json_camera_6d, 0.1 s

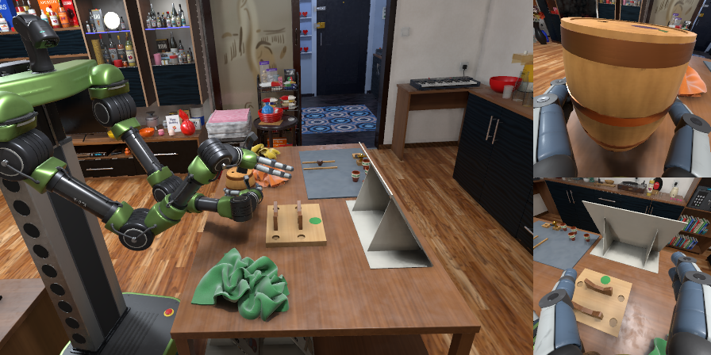R 41 -34 1089, 92 20 35, 30 25 -92, 126, tips 0 -75 146, 12 74 147, -12 74 147. L -101 48 1410, -36 -20 91, 92 -22 31, 117, tips 0 67 146, 12 -67 147, -12 -67 147. Base. Camera 1552, -6 -89 -44
{"right": {"position": [0.041, -0.034, 1.089], "rotation": [0.272, -0.948, -0.167, 0.296, 0.248, -0.923], "gripper": 0.126, "thumb": [0.000, -0.075, 0.146], "index": [0.012, 0.074, 0.147], "middle": [-0.012, 0.074, 0.147]}, "left": {"position": [-0.101, 0.048, 1.410], "rotation": [-0.136, -0.956, -0.260, 0.924, -0.217, 0.314], "gripper": 0.117, "thumb": [0.000, 0.067, 0.146], "index": [0.012, -0.067, 0.147], "middle": [-0.012, -0.067, 0.147]}, "base": [0.000, 0.000, 0.000]}

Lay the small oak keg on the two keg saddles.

{"right": {"position": [0.041, -0.035, 1.089], "rotation": [0.271, -0.948, -0.167, 0.295, 0.248, -0.923], "gripper": 0.126, "thumb": [0.000, -0.074, 0.146], "index": [0.012, 0.074, 0.147], "middle": [-0.012, 0.074, 0.147]}, "left": {"position": [-0.103, 0.006, 1.401], "rotation": [-0.197, -0.949, -0.244, 0.936, -0.256, 0.240], "gripper": 0.102, "thumb": [0.000, 0.027, 0.148], "index": [0.012, -0.035, 0.150], "middle": [-0.012, -0.033, 0.150]}, "base": [0.000, 0.000, 0.000]}
